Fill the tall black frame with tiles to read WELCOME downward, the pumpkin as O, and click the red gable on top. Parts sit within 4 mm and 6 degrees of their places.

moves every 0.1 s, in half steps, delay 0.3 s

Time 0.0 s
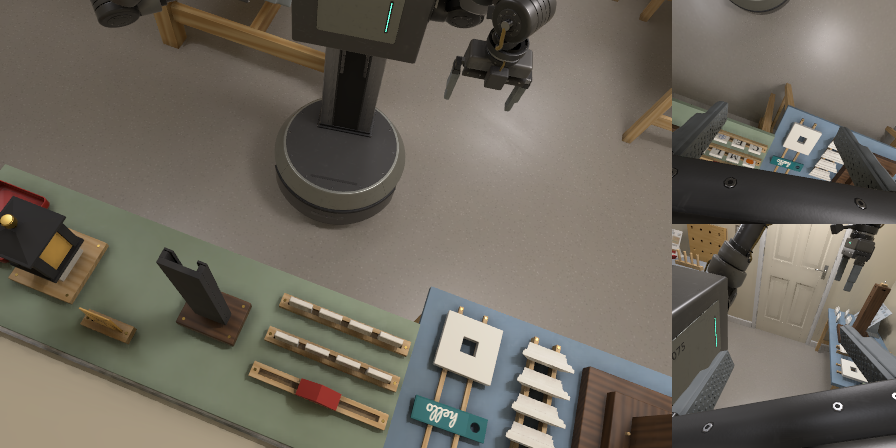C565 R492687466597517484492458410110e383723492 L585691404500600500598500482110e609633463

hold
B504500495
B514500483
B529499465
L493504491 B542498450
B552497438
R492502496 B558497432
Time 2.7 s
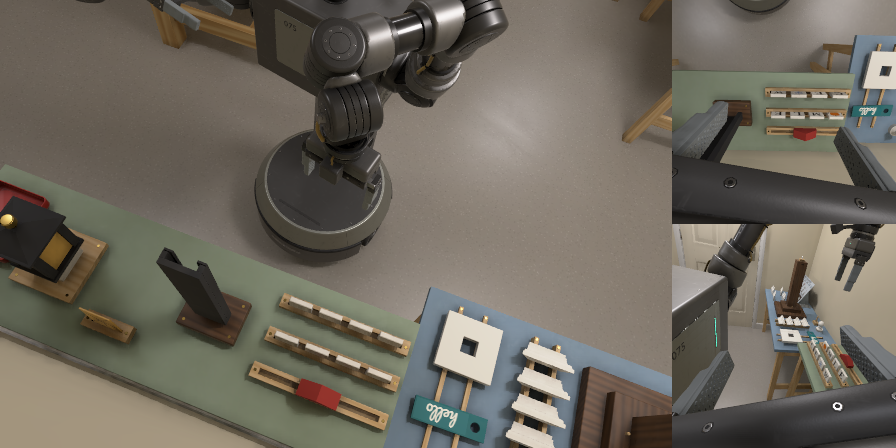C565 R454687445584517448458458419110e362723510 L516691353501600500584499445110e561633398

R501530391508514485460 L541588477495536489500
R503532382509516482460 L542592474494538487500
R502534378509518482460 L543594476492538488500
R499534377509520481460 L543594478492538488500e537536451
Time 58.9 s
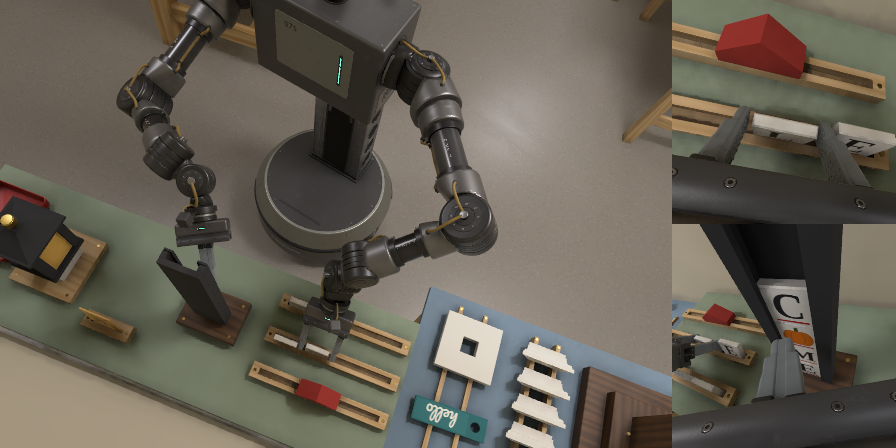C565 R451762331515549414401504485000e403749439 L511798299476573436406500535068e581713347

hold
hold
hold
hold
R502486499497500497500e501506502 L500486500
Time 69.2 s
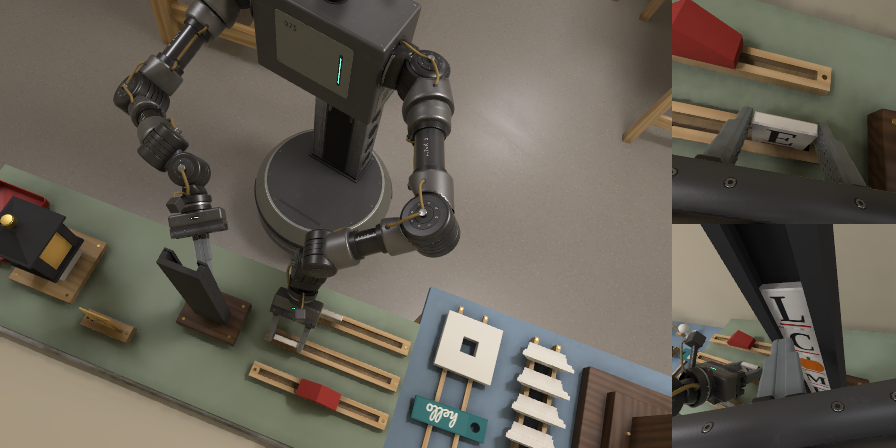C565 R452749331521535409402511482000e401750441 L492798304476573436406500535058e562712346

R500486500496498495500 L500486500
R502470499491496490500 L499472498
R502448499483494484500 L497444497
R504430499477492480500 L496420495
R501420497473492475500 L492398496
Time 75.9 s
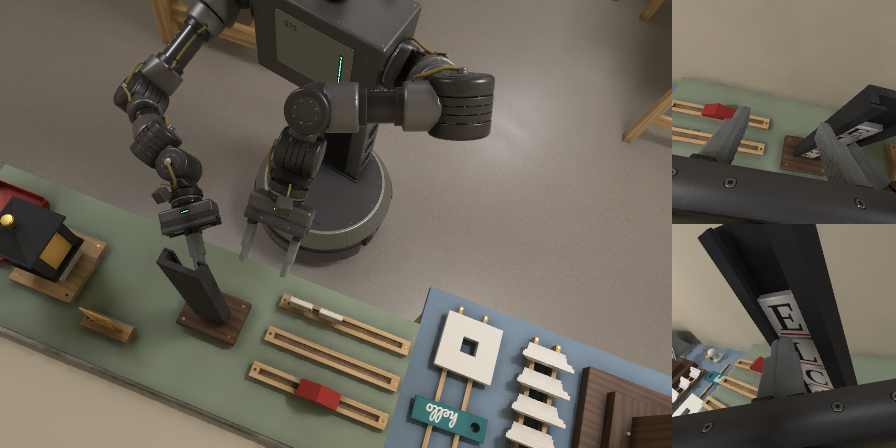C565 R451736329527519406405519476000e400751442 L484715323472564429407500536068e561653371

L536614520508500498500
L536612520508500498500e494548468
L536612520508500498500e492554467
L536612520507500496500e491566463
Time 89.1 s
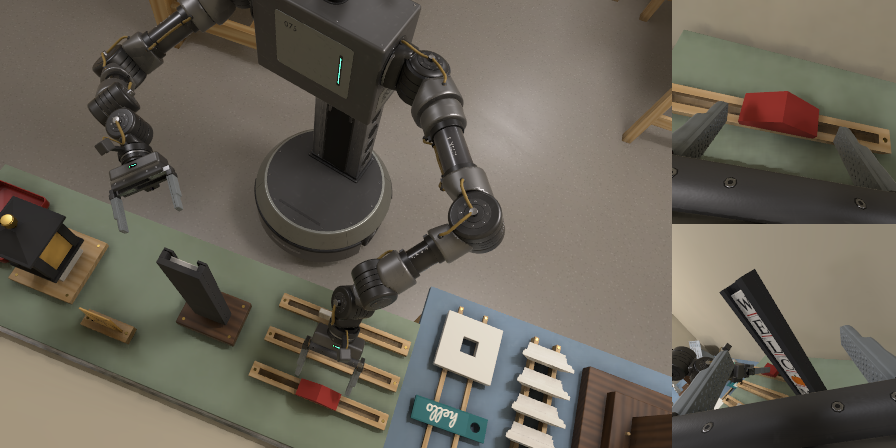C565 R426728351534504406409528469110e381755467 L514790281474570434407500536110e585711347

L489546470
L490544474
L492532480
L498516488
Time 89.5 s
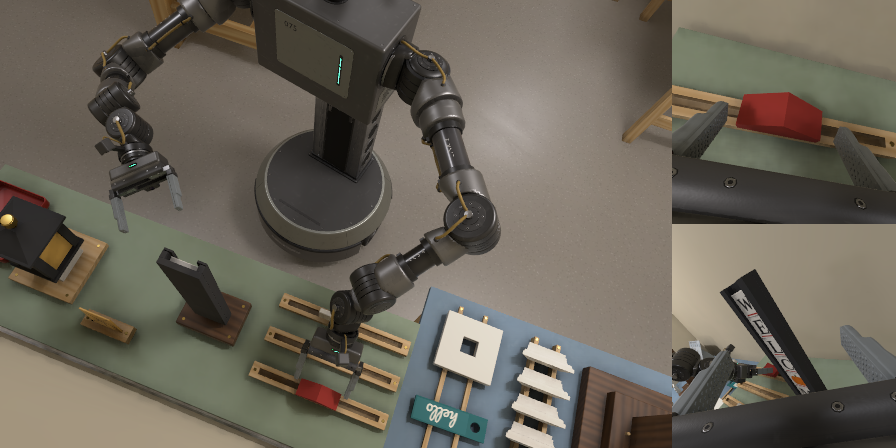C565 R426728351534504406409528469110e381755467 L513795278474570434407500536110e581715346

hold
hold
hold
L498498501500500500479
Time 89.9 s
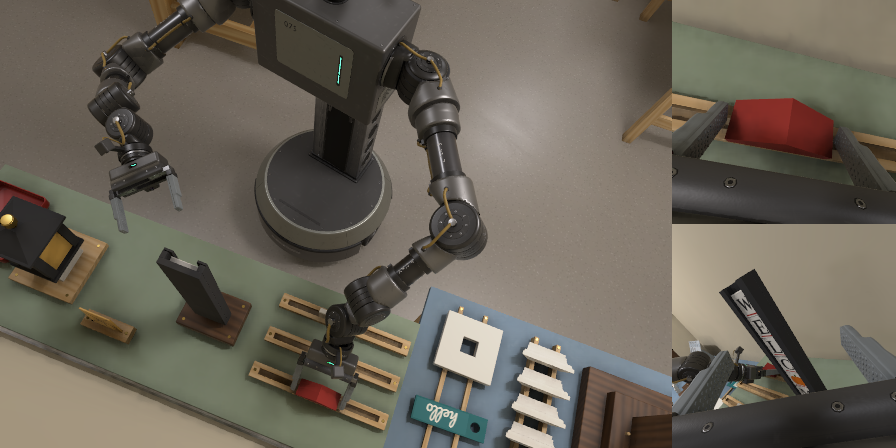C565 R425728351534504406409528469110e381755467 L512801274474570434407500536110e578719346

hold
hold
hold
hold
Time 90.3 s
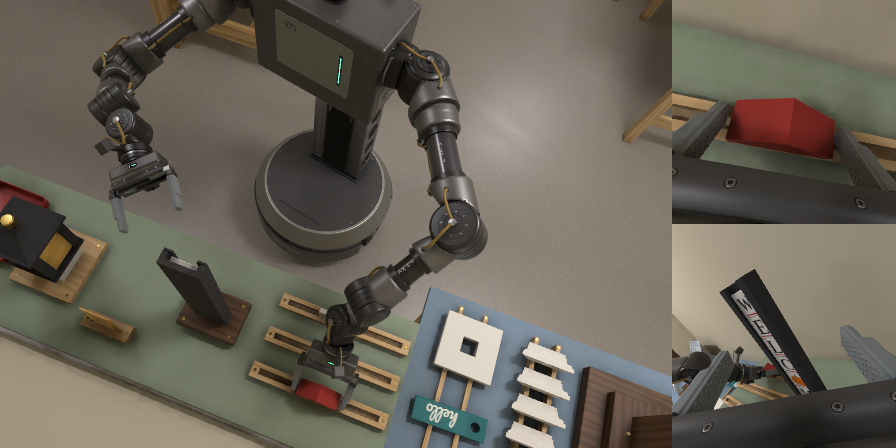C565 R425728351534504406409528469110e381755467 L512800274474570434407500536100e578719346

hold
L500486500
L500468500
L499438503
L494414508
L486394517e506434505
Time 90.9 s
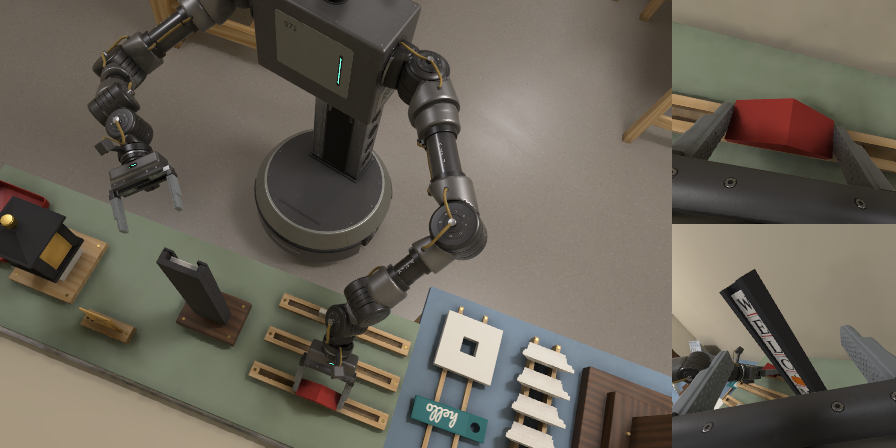C565 R425728351534504406409528469110e381755467 L512799274474570434407500536099e579717346

L475386527
L467386535
L463390541
L461390542
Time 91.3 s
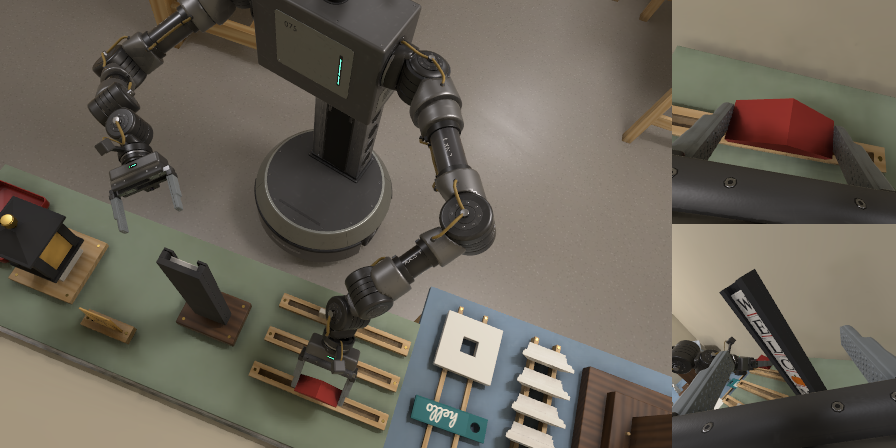C565 R426728351534504406409528469110e381755467 L511785276474570434407499536099e581710347

L459390542e471432513
L459390544e466428517
L459392544e464430520
L459390544e461430523
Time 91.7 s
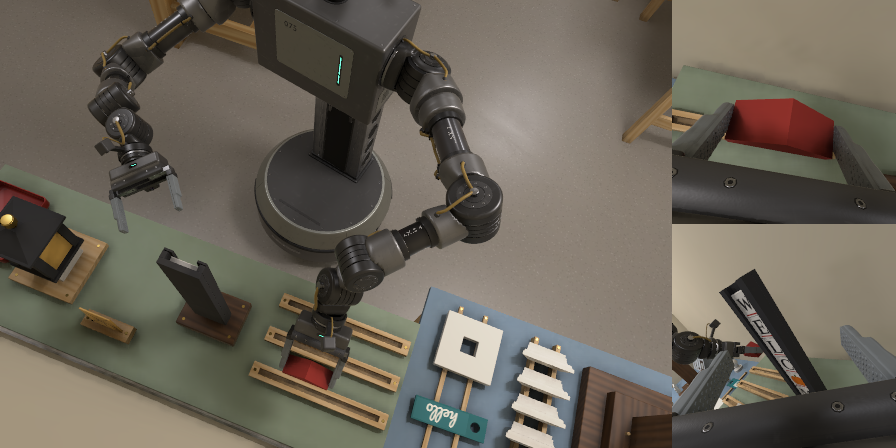C565 R426728351534504406409528469110e381755467 L504763283474570434407499536099e578697348

L459390544
L459390544
L459392544
L459390544e457424543
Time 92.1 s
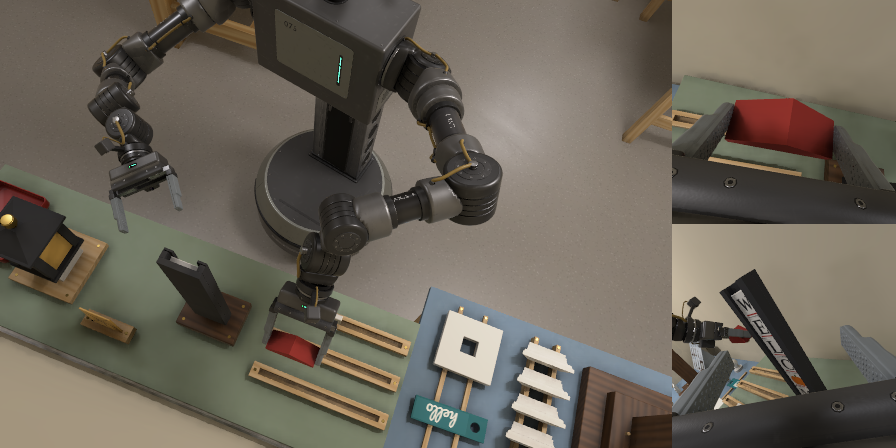C565 R425728351534504406409528469110e381755467 L496742292474570434407500536099e572683352

L459392544e455418552
L457392545e452416561
L452398547e445422565
L435414547e430430570
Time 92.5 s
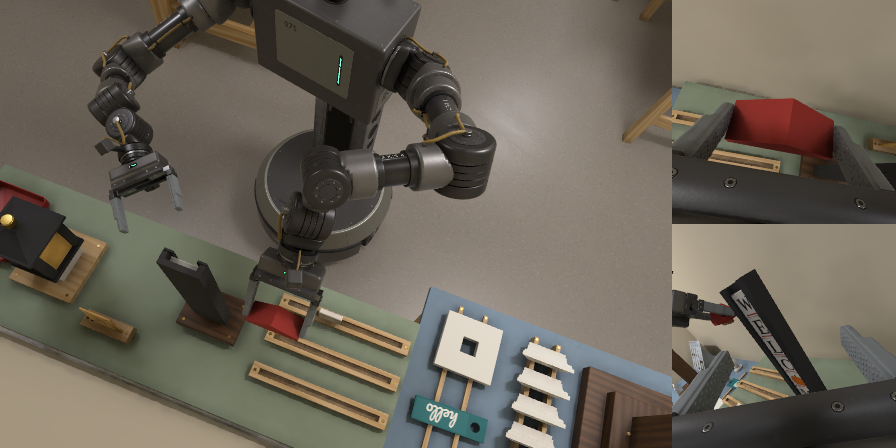C565 R426728351534504406409528469110e381755467 L488720300474570434407499536099e565670358

L417434551e414448567
L400468550
L393500548
L395522539
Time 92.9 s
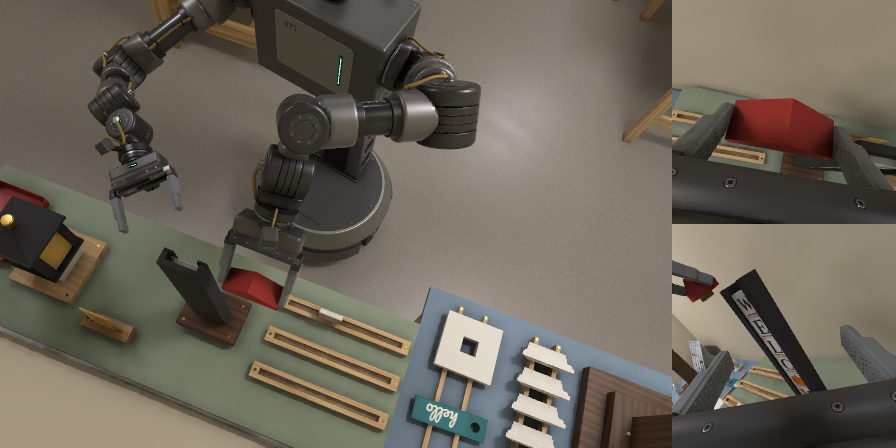C565 R426728351534504406409528469110e381755467 L476699310475571434406500535099e549652374

L408530533
L432524523
L457516518
L480506508
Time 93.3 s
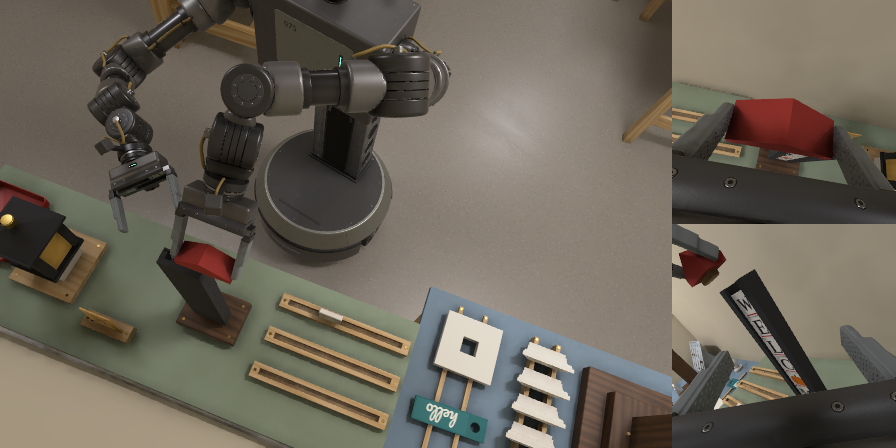C565 R425728351534504406409528469110e381755467 L456699319475571434406500535099e530654381

hold
hold
hold
hold
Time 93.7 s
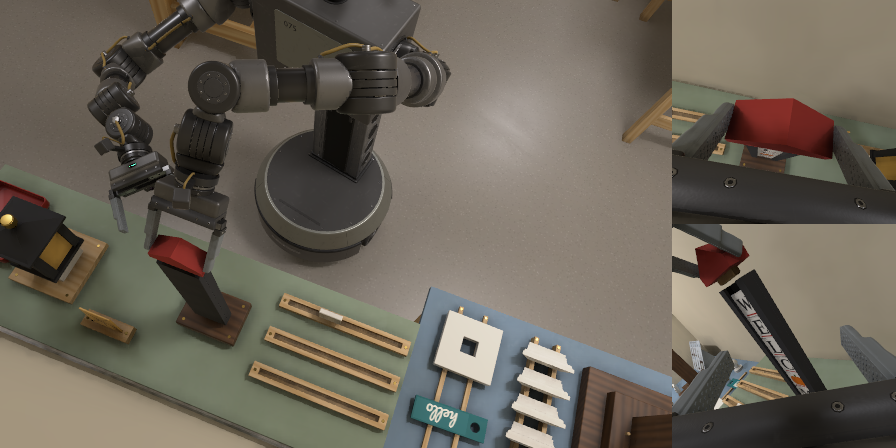C565 R425728351534504406409528469110e381755467 L448702322475570434406500535099e524656382

L502502499
L502506499
L502510499
L500512500
L500512500
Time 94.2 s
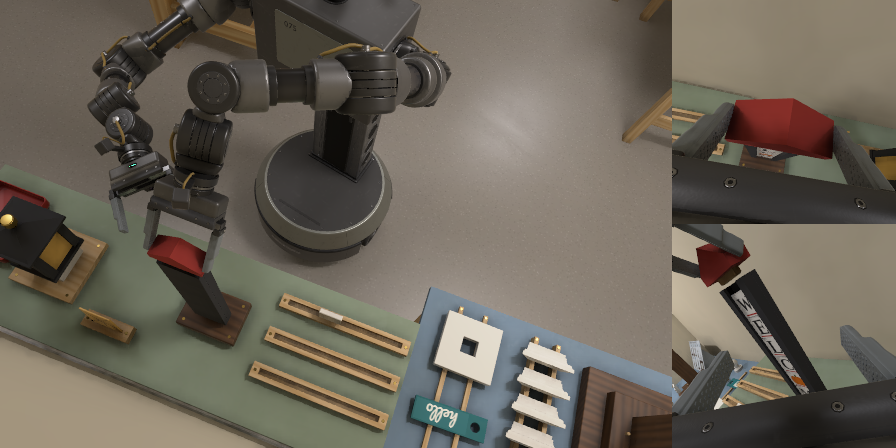C565 R425728351534504406409528469110e381755467 L448702322475570434406500535099e524656382

L500512500
L500512500
L501514502
L501512502
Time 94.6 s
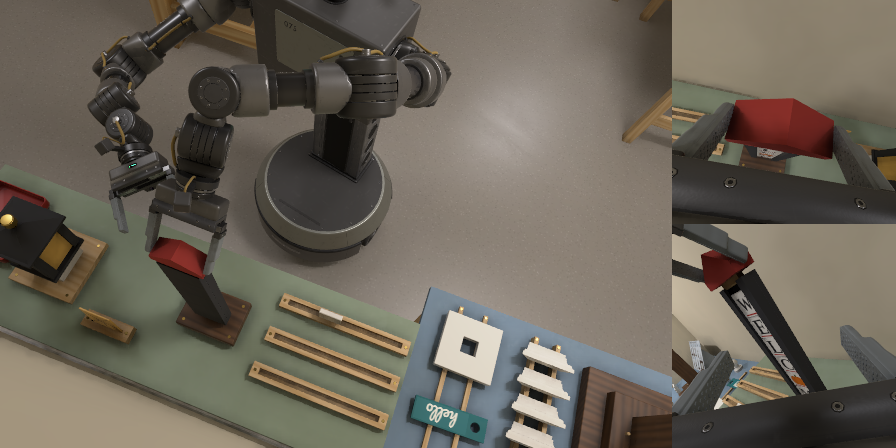C565 R425728351534504406409528469110e381755467 L448705321475570433406500535099e525657381

L503514501
L502520499
L500524500
L503526501
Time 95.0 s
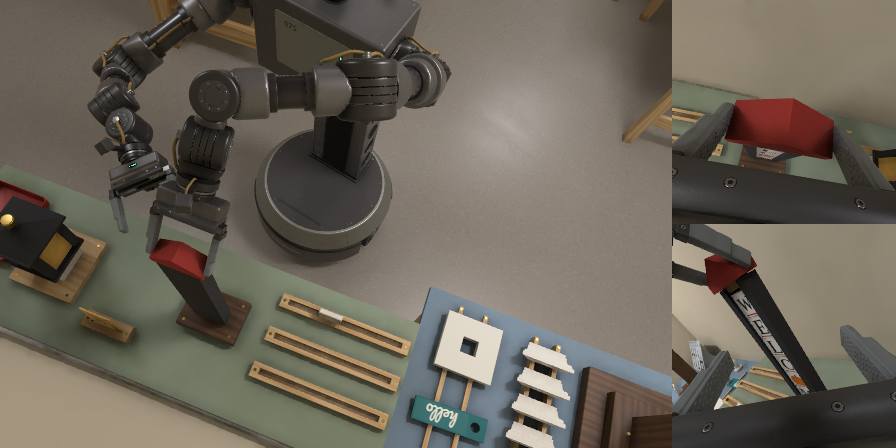C565 R425728351534504406409528469110e381755467 L448706321474570433406500535099e525658380

L503526501
hold
L502522499
hold
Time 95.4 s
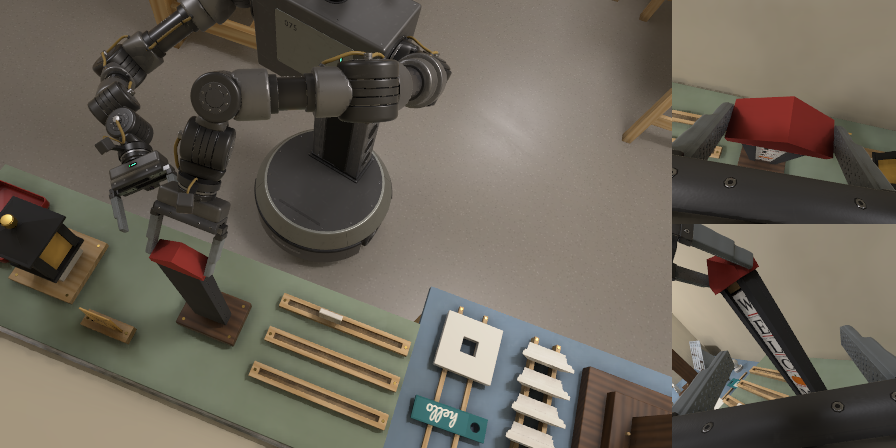C565 R426728351534504406409528469110e381755467 L448707321474568432406499535100e525658380

hold
L502508499
L502498499
L502496499
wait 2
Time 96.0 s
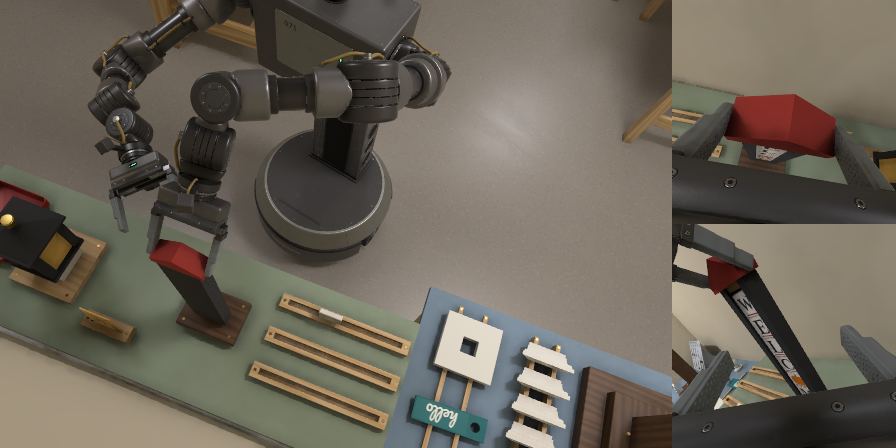C565 R425728351534504406409528469110e381755467 L448707321474569433406500535100e525658380

L502498499500500500511
L501498502
L504492507
L508482518
L513462536e517464526
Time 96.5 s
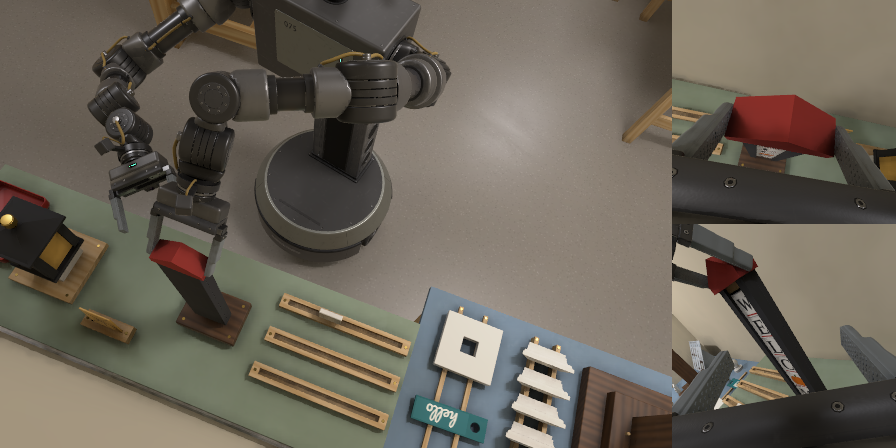C565 R425728351534504406409528469110e381755467 L448707322474570433406499535100e525658380

L519446553e522446543
L524436562e526442550
L525440559e526450549
L518454545e519462542
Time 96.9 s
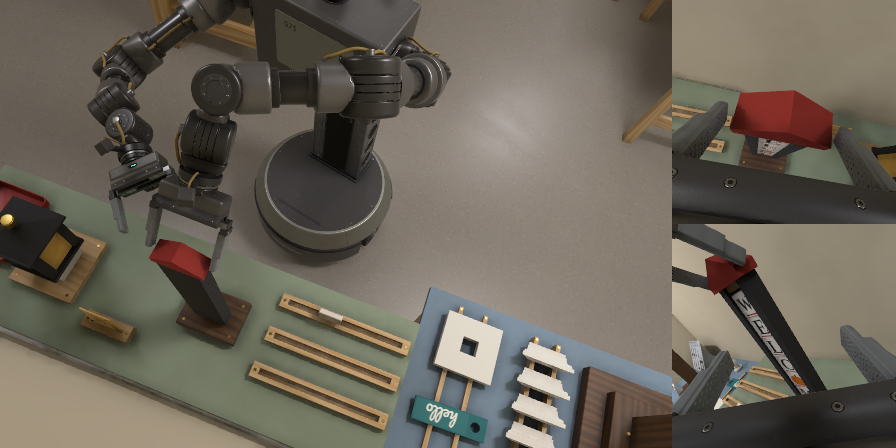C565 R425728351534504406409528469110e381755467 L449704324475570434406499535110e526655382

L511470528e513472534
L504486513
hold
hold
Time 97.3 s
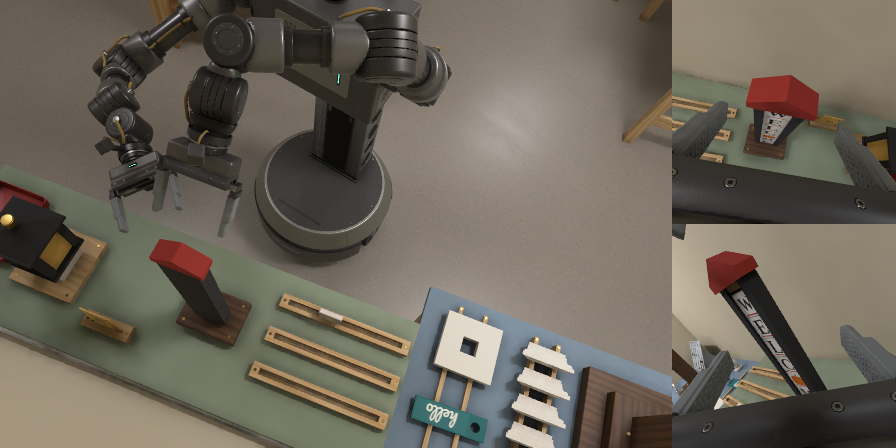C565 R426728351534504406409528469110e381755467 L453692336474570433406499535110e531645391

hold
hold
hold
hold
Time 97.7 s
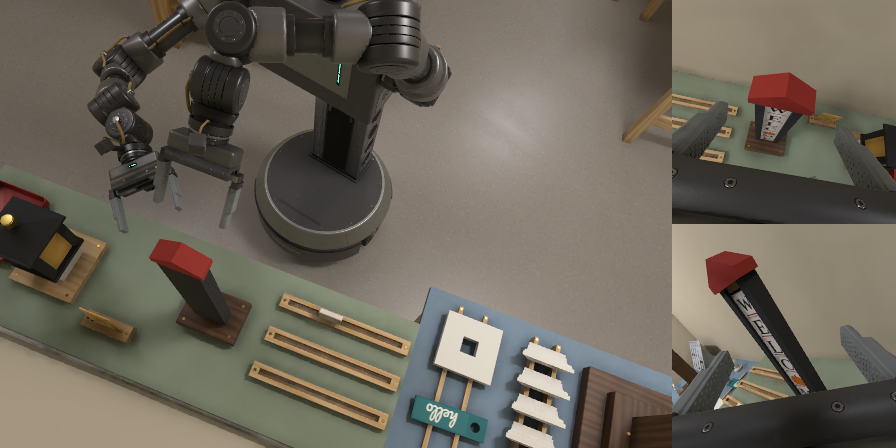C565 R425728351534504406409528469110e381755467 L454690337475570433406500535110e532643394

hold
hold
hold
hold
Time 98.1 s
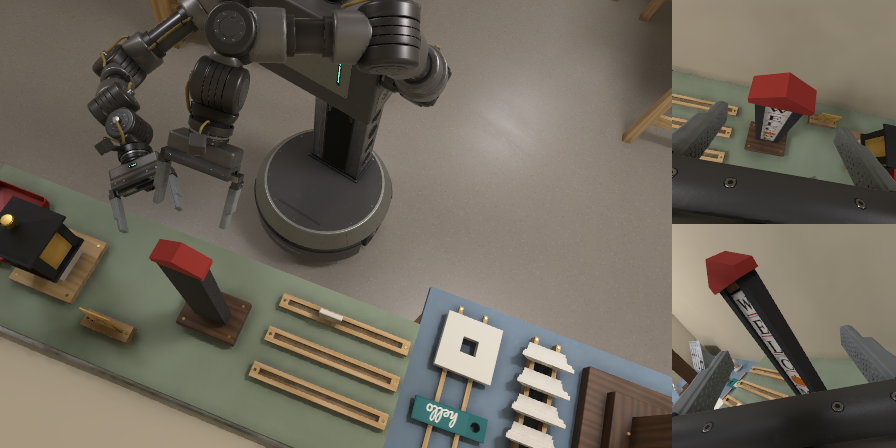C565 R425728351534504406409528469110e381755467 L454690337475570433406500535110e532643394

hold
hold
hold
hold
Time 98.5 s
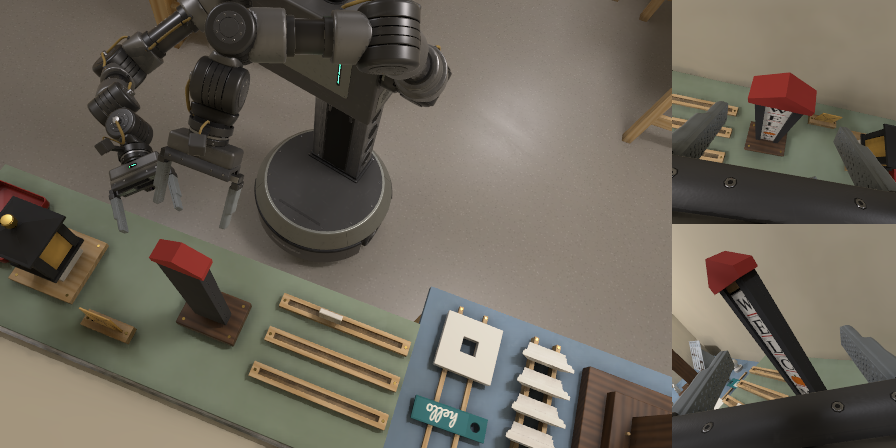C565 R425728351534504406409528469110e381755467 L454690337475570433406500535110e532643394

done
